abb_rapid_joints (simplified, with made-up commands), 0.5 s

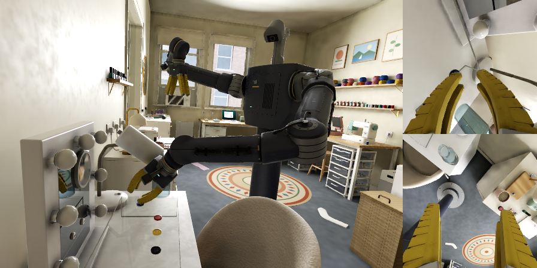R joints 111 57 -89 126 -111 121 -160, 429 -284 453, 0 0 -100, 15 -99 0, 110. L joints 63 29 -83 81 -128 45 -94, 731 52 109, 43 -51 -74, 52 -53 67, 30. Camera 952 737 446, -56 -82 -16, -83 55 7
T_ROB_R: MoveAbsJ [111.3,57.4,-89.2,126.5,-111.0,121.2,-159.7], v10, fine, tool0;
T_ROB_R: g_MoveTo 110.1;
T_ROB_L: MoveAbsJ [63.0,28.8,-82.7,81.3,-127.7,45.0,-93.5], v10, fine, tool0;
T_ROB_L: g_MoveTo 29.7;

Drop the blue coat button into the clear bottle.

T_ROB_R: MoveAbsJ [111.3,57.3,-89.2,126.4,-111.0,121.2,-159.7], v10, fine, tool0;
T_ROB_L: MoveAbsJ [60.3,34.9,-82.6,91.7,-134.1,46.0,-87.1], v150, fine, tool0;
T_ROB_L: g_MoveTo 29.0;
